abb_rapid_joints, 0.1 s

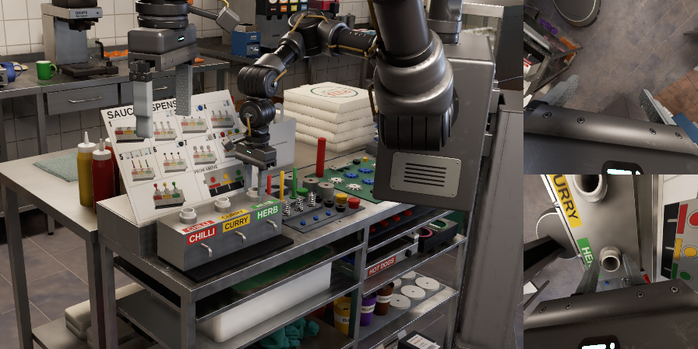R joints 98 31 -120 109 -62 -2 -75, 486 -236 136, 1 1 -100, 87 -49 0, 43. L joints -6 142 9 102 -75 50 117, 387 501 523, 0 0 -100, 0 100 0, 110. Torso joints 919. Base. Camera 23 1252 746, 27 -90 -34, -95 -30 3
T_ROB_R: MoveAbsJ [97.8,30.9,-120.4,108.5,-62.4,-2.1,-75.5], vmax, fine, tool0;
T_ROB_R: g_MoveTo 42.9;
T_ROB_L: MoveAbsJ [-5.5,142.3,8.9,102.3,-74.6,50.3,116.6], vmax, fine, tool0;
T_ROB_L: g_MoveTo 110.0;
Set_torso [918.9];
Set_base [0.0,0.0,0.0];

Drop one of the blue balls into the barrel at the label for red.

T_ROB_R: MoveAbsJ [98.2,31.1,-120.2,109.0,-62.7,-1.8,-75.2], vmax, fine, tool0;
